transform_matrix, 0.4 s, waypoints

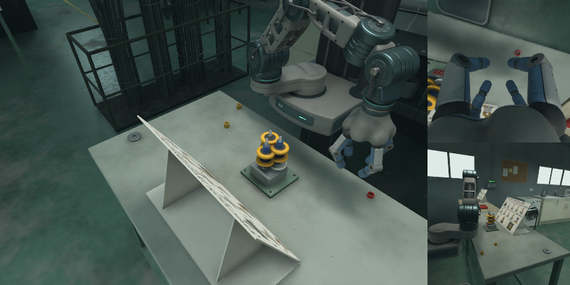R 315 373 965, 1 0 -100, 50 87 0, 56, tips 0 -38 157, 38 0 157, 0 37 158, -37 0 157. Base. Camera 894 598 1503, -41 -64 -65, -80 59 -6
matrix: -0.867 0.498 0.007 0.315 0.498 0.867 -0.002 0.373 -0.007 0.001 -1.000 0.965; gripper: 0.056; thumb: 0.000 -0.038 0.157; index: 0.038 0.000 0.157; middle: 0.000 0.037 0.158; ring: -0.037 0.000 0.157
base: 0.000 0.000 0.000

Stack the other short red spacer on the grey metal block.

matrix: -0.868 0.497 0.006 0.285 0.497 0.868 0.005 0.423 -0.003 0.007 -1.000 0.896; thumb: 0.000 -0.037 0.157; index: 0.037 0.000 0.157
